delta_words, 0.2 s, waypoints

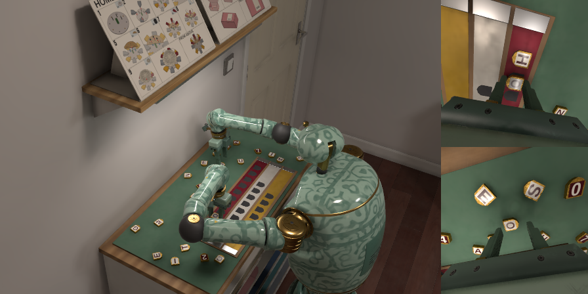R 47 1360 1700, 13 99 -7, 51 0 86, 51. L 23 1368 1349, 0 100 -1, -87 1 50, 34. Base. Camera 1407, 2 61 80, 100 -3 0

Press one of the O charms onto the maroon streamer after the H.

R right 0 L left 1 down 8 ccw 1 open 10 B500500500
